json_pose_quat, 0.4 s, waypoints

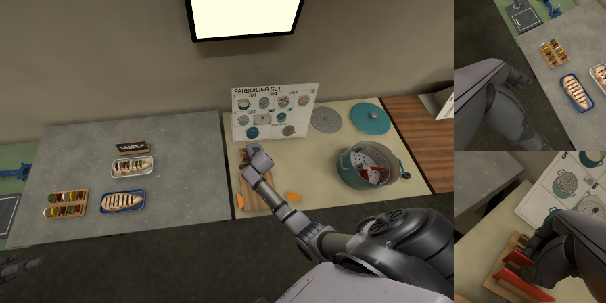R 437 -332 53, 0 0 -100, 89 -47 0, 14, tips 14 32 124, 22 61 125, 5 61 125, -11 40 66, -27 38 59. L 426 385 446, 3 -51 -86, -47 -77 44, 96, tips 15 12 123, 26 -105 124, 5 -106 125, -16 -106 122, -40 -102 103. Base. Head -35 66. Camera 209 -34 933, 33 -23 -91, -57 -82 0
{"right": {"position": [0.437, -0.332, 0.053], "rotation": [0.000, 0.856, 0.517, 0.000], "gripper": 0.014, "thumb": [0.014, 0.032, 0.124], "index": [0.022, 0.061, 0.125], "middle": [0.005, 0.061, 0.125], "ring": [-0.011, 0.040, 0.066], "little": [-0.027, 0.038, 0.059]}, "left": {"position": [0.426, 0.385, 0.446], "rotation": [0.254, 0.936, -0.228, 0.079], "gripper": 0.096, "thumb": [0.015, 0.012, 0.123], "index": [0.026, -0.105, 0.124], "middle": [0.005, -0.106, 0.125], "ring": [-0.016, -0.106, 0.122], "little": [-0.040, -0.102, 0.103]}, "base": [0.000, 0.000, 0.000], "head": [-0.612, 1.152]}

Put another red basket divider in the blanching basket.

{"right": {"gripper": 0.005, "thumb": [0.015, 0.036, 0.124], "index": [0.022, 0.056, 0.125], "middle": [0.005, 0.056, 0.125], "ring": [-0.012, 0.041, 0.066]}}
